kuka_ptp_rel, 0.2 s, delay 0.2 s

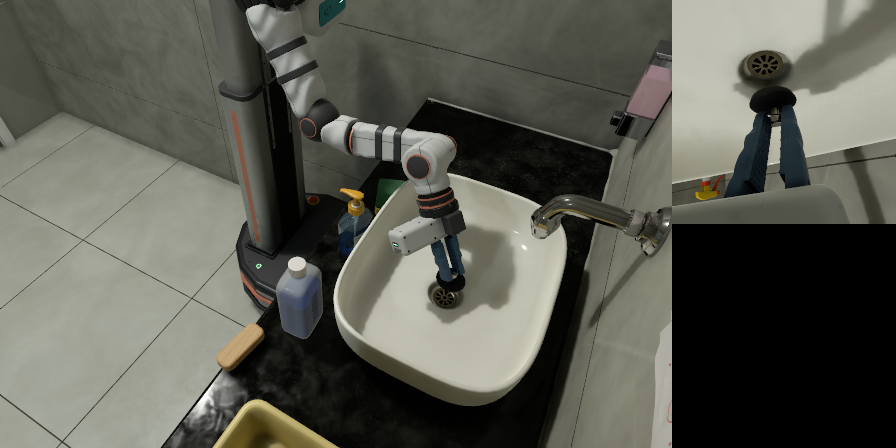R joints 26 10 77 -8 -71 29, 570 -340 835, 51 -28 -81, 50 87 1, 17. Torso joints 760. Camera 636 -900 1534, -33 58 -74, 87 49 0

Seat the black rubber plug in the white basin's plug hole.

PTP_REL {A1 -0.06, A2 -0.01, A3 -0.88, A4 -0.04, A5 0.92, A6 0.14}
GRIP(0.0)
